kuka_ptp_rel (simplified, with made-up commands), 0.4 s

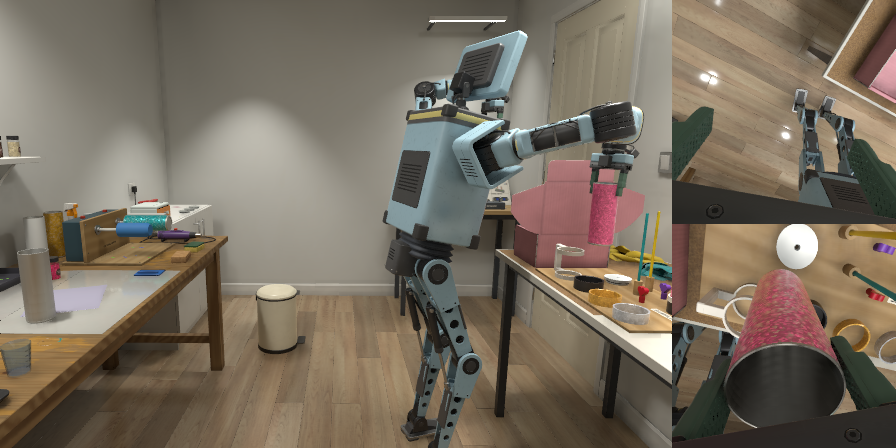R joints 132 60 -113 111 -72 94 -147, 396 -329 315, -12 -3 -99, 25 -97 0, 74. L joints -2 139 34 93 138 -96 28, 389 334 537, 0 0 -100, 0 -100 0, 110. Torso joints 498. Base. Camera -811 -1513 472, 24 95 -18, 97 -24 0

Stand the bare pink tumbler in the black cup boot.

R: PTP_REL {A1 2.00, A2 14.06, A3 -1.69, A4 12.83, A5 -4.20, A6 2.65, A7 0.38}
R: GRIP(62.0)
L: PTP_REL {A1 -0.36, A2 -0.02, A3 -0.10, A4 -0.08, A5 -0.08, A6 0.14, A7 -0.14}
SET_torso({t1 0.8})
